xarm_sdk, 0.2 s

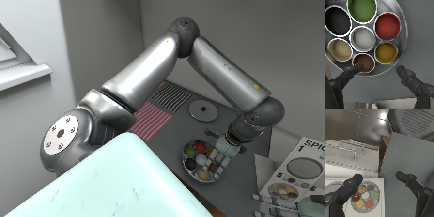R 369 -251 896, 1 0 -100, -42 91 -1, 61, tips 0 -41 145, 23 104 128, 0 37 147, -23 102 129. L 415 4 877, -1 1 -100, 99 12 -1, 60, tips 0 40 145, 23 -103 129, 0 -37 146, -23 -102 130. Base. Head 45 48. Camera 110 54 1388, 47 48 -74, 71 -71 0
right.set_servo_cartesian([369.2, -250.6, 895.6, -179.7, 0.6, -155.3])
right.set_gripper_position(410)
right.move_thumb(0.0, -41.2, 144.7)
right.move_index(23.0, 103.5, 128.2)
right.move_middle(0.0, 37.4, 146.9)
right.move_ring(-23.0, 102.3, 129.5)
left.set_servo_cartesian([414.5, 4.1, 876.9, -179.6, -0.5, 97.0])
left.set_gripper_position(402)
left.move_thumb(0.0, 40.0, 144.5)
left.move_index(23.0, -103.0, 128.8)
left.move_middle(0.0, -37.4, 146.5)
left.move_ring(-23.0, -101.9, 129.9)
base.move(0.0, 0.0, 0.0)
head.move(45.0, 47.9)

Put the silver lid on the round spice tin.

right.set_servo_cartesian([369.2, -250.5, 895.6, -179.6, 0.6, -155.3])
right.set_gripper_position(406)
right.move_thumb(0.0, -40.9, 144.7)
right.move_index(23.0, 103.8, 128.0)
right.move_middle(0.0, 36.4, 146.9)
right.move_ring(-23.0, 104.3, 127.5)
left.set_servo_cartesian([447.4, 31.1, 878.2, -179.7, -0.5, 97.1])
left.move_thumb(0.0, 40.1, 144.3)
left.move_index(23.0, -102.9, 128.9)
left.move_ring(-23.0, -104.1, 127.7)
